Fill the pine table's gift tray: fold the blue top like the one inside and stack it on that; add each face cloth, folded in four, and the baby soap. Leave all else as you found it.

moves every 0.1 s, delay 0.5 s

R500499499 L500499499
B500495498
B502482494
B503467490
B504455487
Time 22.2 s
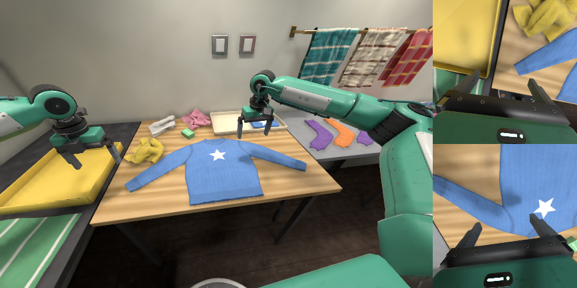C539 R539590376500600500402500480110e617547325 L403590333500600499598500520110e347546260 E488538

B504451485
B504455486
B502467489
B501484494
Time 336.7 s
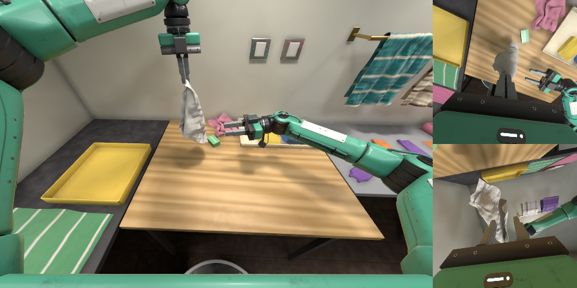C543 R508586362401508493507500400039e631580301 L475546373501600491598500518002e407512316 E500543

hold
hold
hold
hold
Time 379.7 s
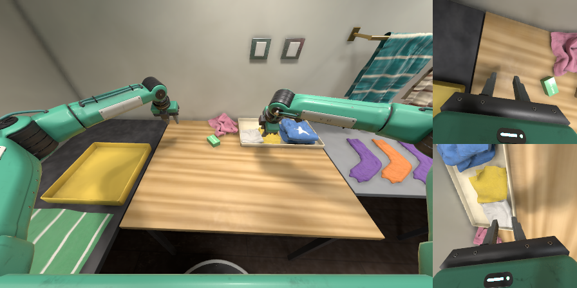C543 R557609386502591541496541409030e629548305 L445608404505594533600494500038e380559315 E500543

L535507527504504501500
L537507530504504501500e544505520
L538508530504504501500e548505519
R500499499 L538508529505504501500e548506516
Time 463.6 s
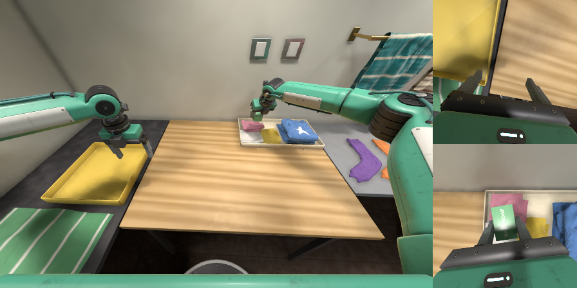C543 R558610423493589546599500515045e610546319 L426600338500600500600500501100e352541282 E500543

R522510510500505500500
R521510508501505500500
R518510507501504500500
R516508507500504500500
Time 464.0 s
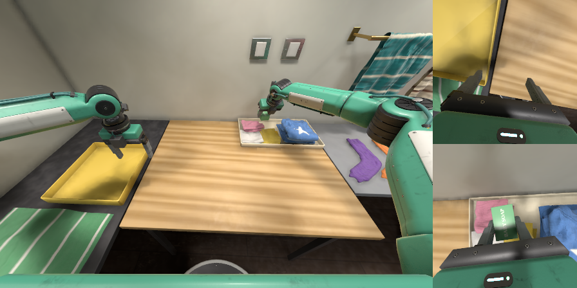C543 R569613428496589546600500508045e611549318 L426600338500600500600500501100e352541282 E500543

R512506505500504500500
R509504503500504500500
R505501501
R501499499501501499500
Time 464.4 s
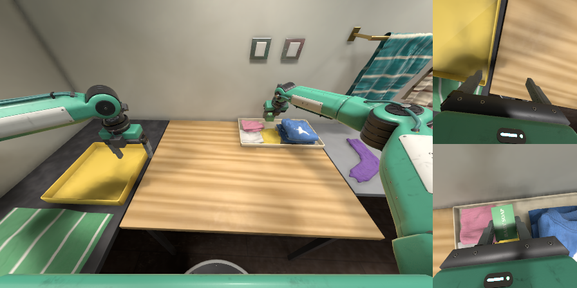C543 R579618433499589546600500502045e610553319 L426601338500600500600500501100e352541282 E500543

hold
hold
hold
hold
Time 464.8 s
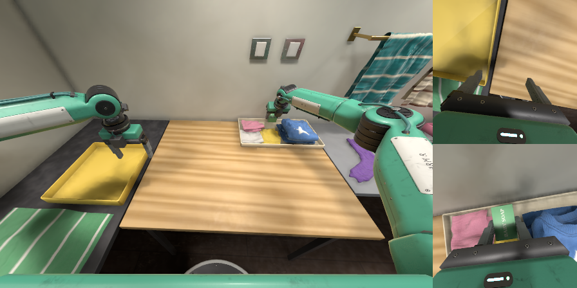C543 R584621435502589546600500496045e608556320 L426600338500600500600500501100e352541282 E500543

hold
R500498499500500501500
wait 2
R500502498
R500506499
R501511499
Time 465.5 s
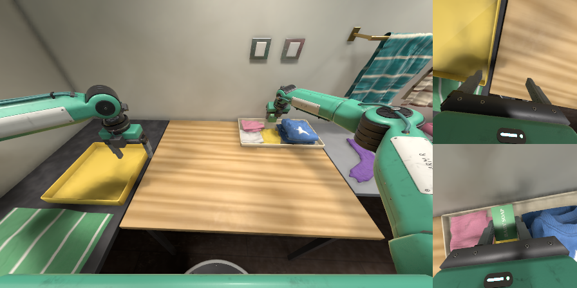C543 R584621435503589546600499495045e608556320 L426600338500600500600500501100e352541282 E500543

R500513499
R500514499
R500513500
R500512499
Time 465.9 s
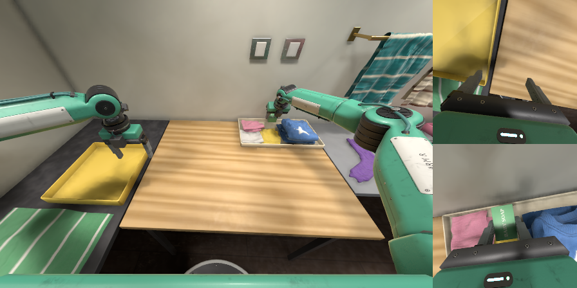C543 R584621435502589546600500495045e608556321 L426600338500600500600500501100e352541282 E500543

R500510499
R501507499
R501505499
R500504498
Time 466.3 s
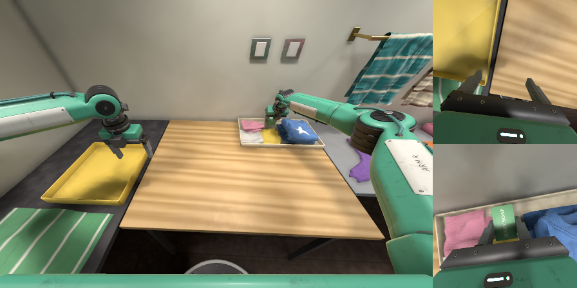C543 R584627435502589546600500495045e607559321 L426600338500600500600500501100e352541282 E500543

R500503498
R500502498
R501502499
R500502499
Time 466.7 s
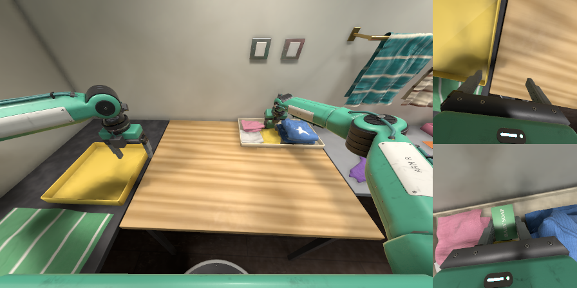C543 R584632436502589546600500495045e606562321 L426600338500600500600500501100e352541282 E500543

hold
hold
R500501498500500500508
hold
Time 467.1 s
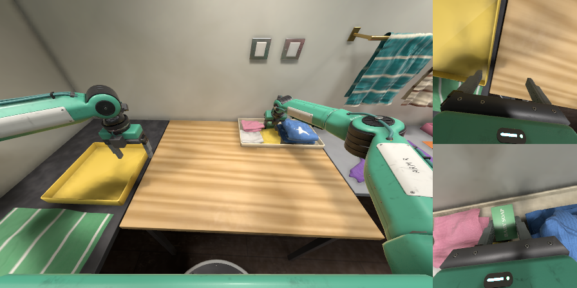C543 R584634436502589546600500495045e606563322 L426600338500600500600500501100e352541282 E500543

hold
hold
R501496499
R501494499
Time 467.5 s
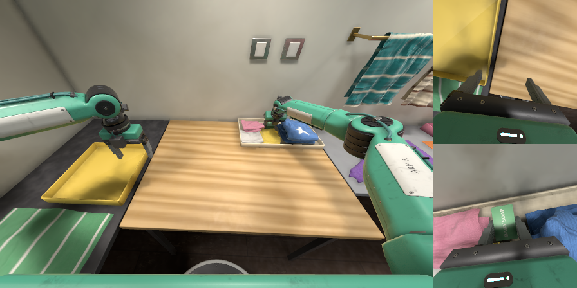C543 R584635436502589546600500495045e605563322 L426601338500600500600500501100e352541282 E500543

R500490498
R500485497e499490501
R500481497e499488502
R500479497e501491500
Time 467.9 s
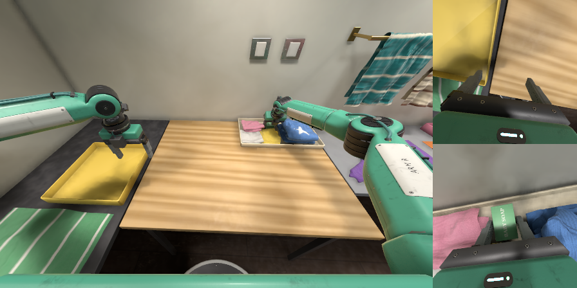C543 R584635436502589546600500495053e606563322 L426601338500600500600500501100e352541282 E500543

R500481496
R500481497
R500485494500500500505
R500487491
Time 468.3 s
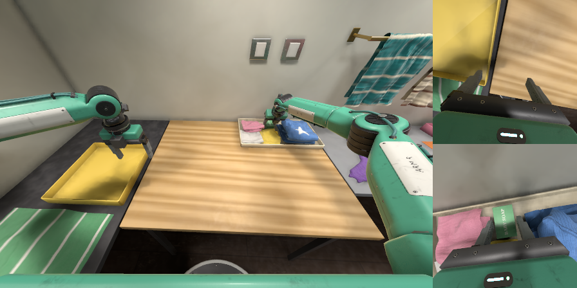C543 R584632435502589546600500495053e606561321 L426601338500600500600500501100e352541282 E500543

R499487487500500500504
R498488482
R497488479500500500505
R496489476
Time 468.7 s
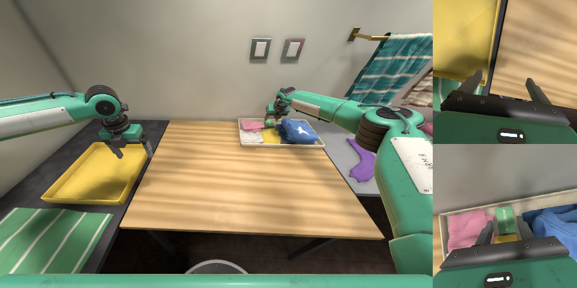C543 R584623434502589546600500495053e609556320 L426600338500600500600500501100e352541282 E500543

R496489475500500500504
R496490474
R496490476499500500505
R496492478
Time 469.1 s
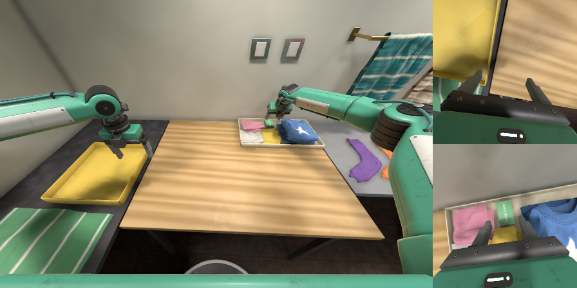C543 R583618428502588547600500495067e614551317 L426601338500600500600500501100e352541282 E500543

R497493481500500500504
R498495485
R499496491e501494498
R500498496e499497500
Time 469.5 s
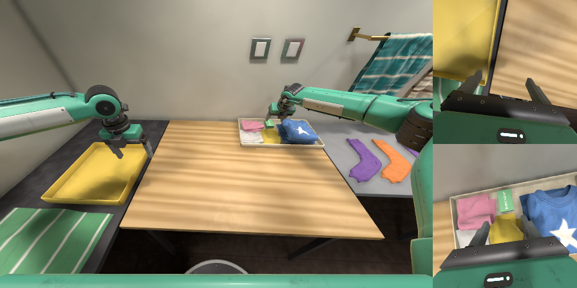C543 R581613418502588547600500495076e622547311 L426601338500600500600500501100e352541282 E500543

R500499498
hold
R500499499
R500502499499500499480
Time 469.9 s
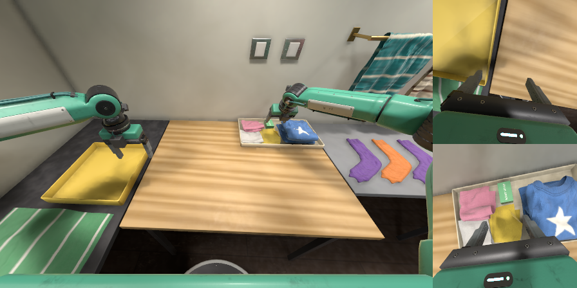C543 R580611411503588547600500495080e627544307 L426601339500600500600500501100e352541282 E500543

R501507498499500495500
R501512498499500493464
R501516498499500492500
R503520498499500492480
R503521497499500492500
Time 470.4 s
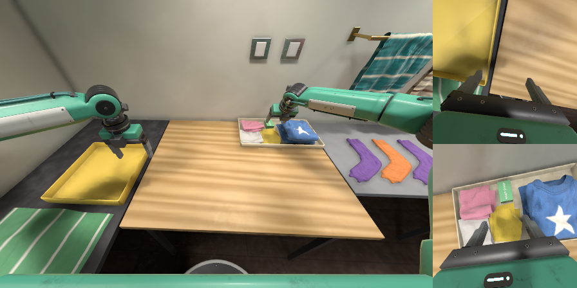C543 R580611410503589546600500495080e627543306 L426600339500600500600500501100e352541282 E500543

R503520497498500492479
R503519498498500492500
R504517499499500494500
R503514500500500497500
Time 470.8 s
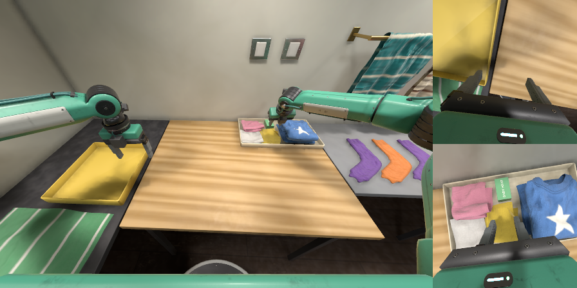C543 R580616410511589545599490495040e624544309 L426600339500600500600500501100e352541282 E500543

R504511502
R505509503e495504504
R505506503
R505502503
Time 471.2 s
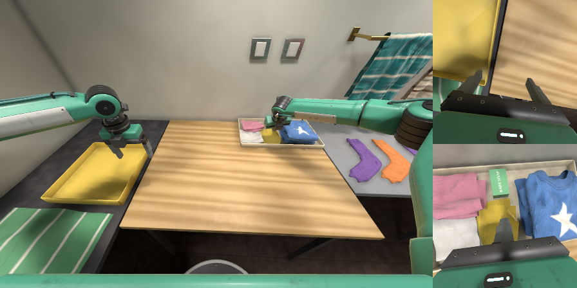C543 R581625409521588542598478496000e620546313 L426600339500600500600500501100e352541282 E500543

R507501504
R509500505
R510500505
R510500506
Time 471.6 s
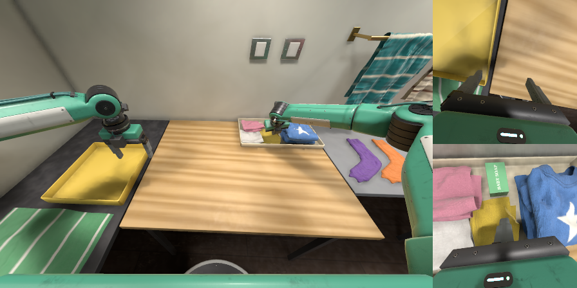C543 R583631410524588542597476496000e618549314 L426601338500600500600500501100e352541282 E500543

R509500505
R508500504
R507499503
R505499502
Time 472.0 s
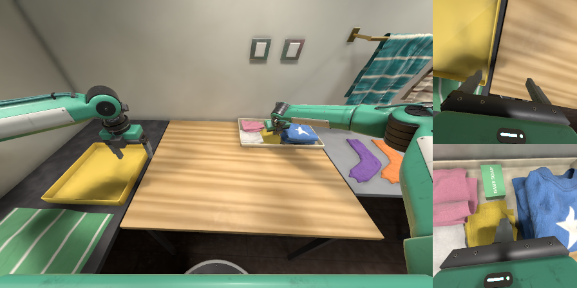C543 R586633413524588542597476496000e618550314 L426601338500600500600500501100e352541282 E500543

R503497501
R500495499
R499491498
R499487498
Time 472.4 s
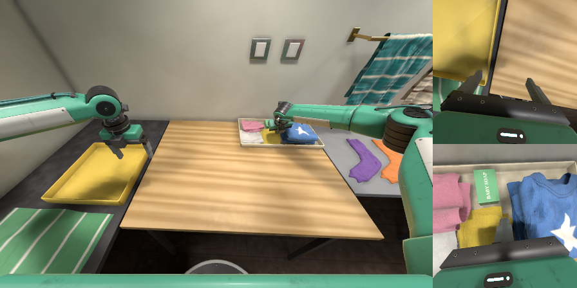C543 R590633415524588542597476496000e618551314 L426601338500600500600500501100e352541282 E500543

R499484497
R499482496
R499482496
R498482496
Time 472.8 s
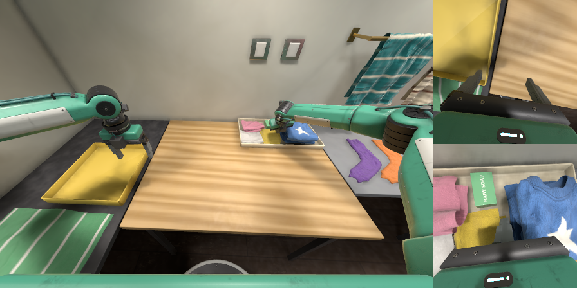C543 R591632416524588542597476496000e618551314 L426601338500600500600500501100e352541282 E500543

R497484494500500501510
R496485491500500503509
R495485487500500505511
R494485483500500506500
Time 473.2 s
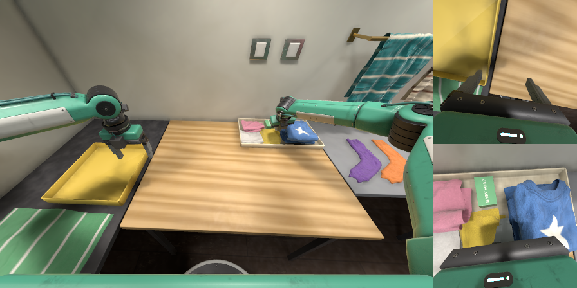C543 R591626415524588542597476496000e620548313 L426601338500600500600500501100e352541282 E500543

R492485479500500506517e512490488
R491485476500500505500e512491488
R489485475500500505508e513494487
R490487475500500506500
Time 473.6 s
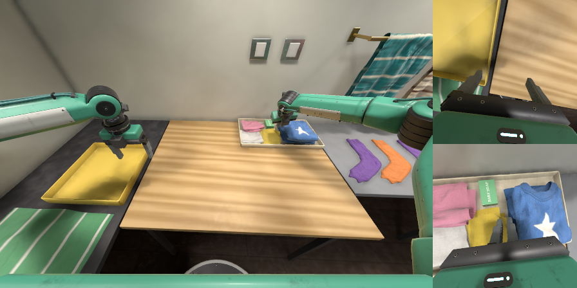C543 R589619413522588542597478496009e622545311 L426601338500600500600500501100e352541282 E500543

R491488476500500506509
R492489478500500505500
R492490481500500505508
R494492486500500505500
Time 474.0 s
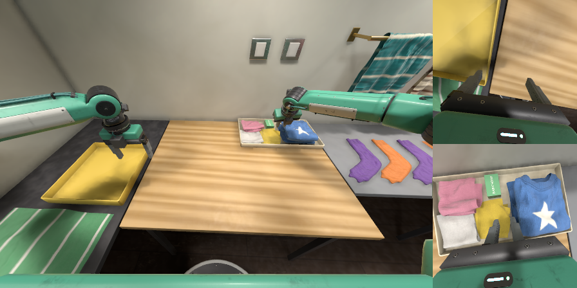C543 R586613405515589543599486496025e628541305 L426601338500600500600500501100e352541282 E500543

R497495491500500504500
R499498495
R499499498500500501500
hold
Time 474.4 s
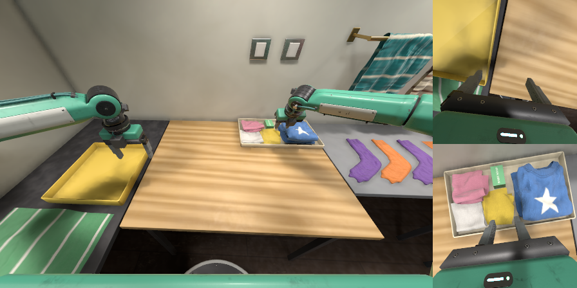C543 R582608395507590543600494496042e634540298 L426601339500600500600500501100e352541282 E500543

hold
R499498492498500500509
R497497484495499500517
R494495476495499500500
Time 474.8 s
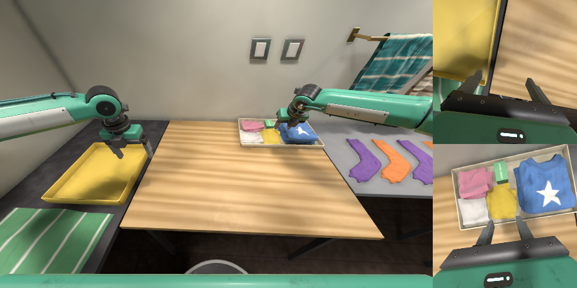C543 R580606391502590543600499496050e637540295 L426601339500600500600500501100e352541282 E500543

R493494470495499500509e504494493
R491493466495499500500e505493491
R490493463494499500508e505493491
R490493460494499500500
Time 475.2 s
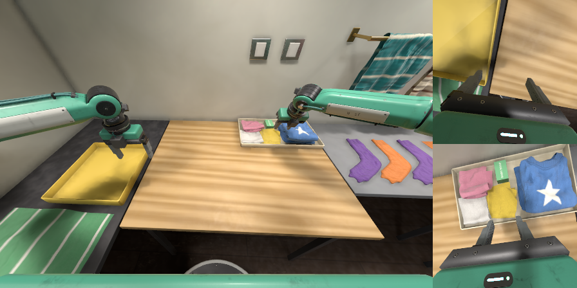C543 R580606390502590543600500496050e638540295 L426601339500600500600500501100e352541282 E500543

R490492459494499500509
R490492460495499500500
R491493462495499500508
R491494466494499500500
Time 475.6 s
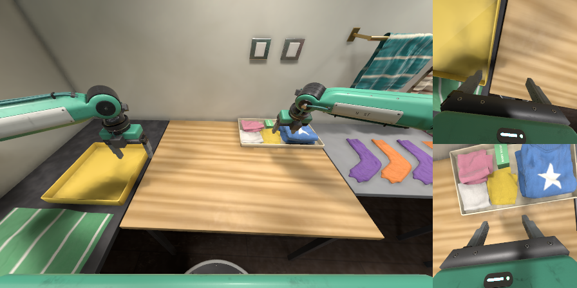C543 R576603377501594535600500497076e640537291 L426601339500600500600500501100e352541282 E500543

R492495470494499501509
R494496477494499501500e500495498
R496496483495499500500
R498497491497499500500
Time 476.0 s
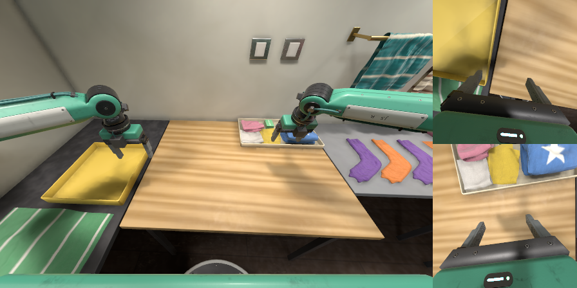C543 R572600360501596527600500499093e643536286 L426601339500600500600500501100e352541283 E500543

hold
hold
hold
hold
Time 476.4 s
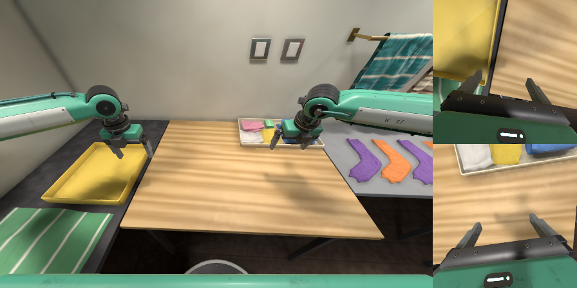C543 R568598348500598519600500500110e645535283 L426601339500600500600500501100e352541283 E500543

hold
R499500499
hold
hold
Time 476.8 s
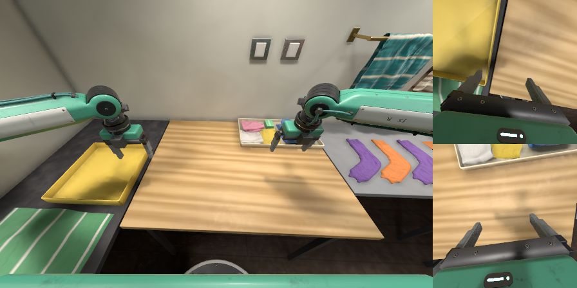C543 R568598346499599517600500501110e645534283 L426601339500600500600500501100e352541283 E500543

hold
hold
hold
hold
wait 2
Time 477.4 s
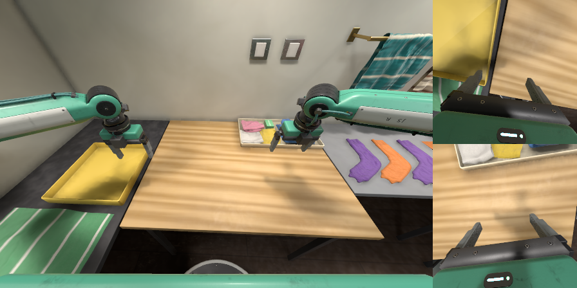C543 R568598346499599517600500501110e645534283 L426601339500600500600500501100e352541283 E500543

hold
hold
hold
hold
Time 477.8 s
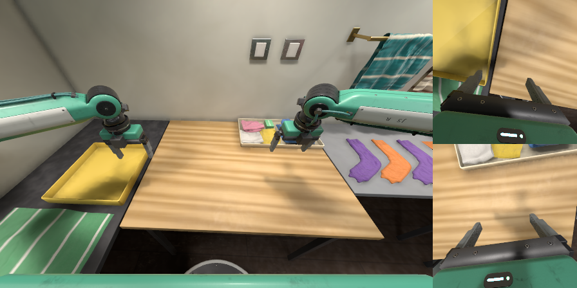C543 R568598346499599517600500501110e645534283 L426601339500600500600500501100e352541283 E500543

hold
hold
hold
hold
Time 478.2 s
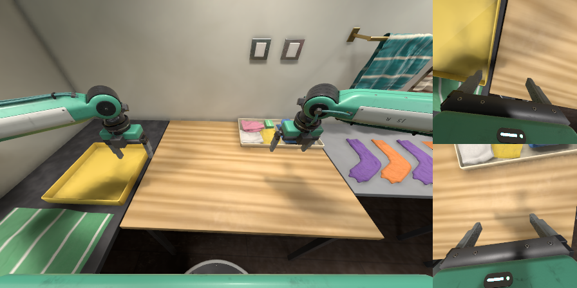C543 R568598346499599517600500501110e645534283 L426601339500600500600500501100e352541283 E500543

done
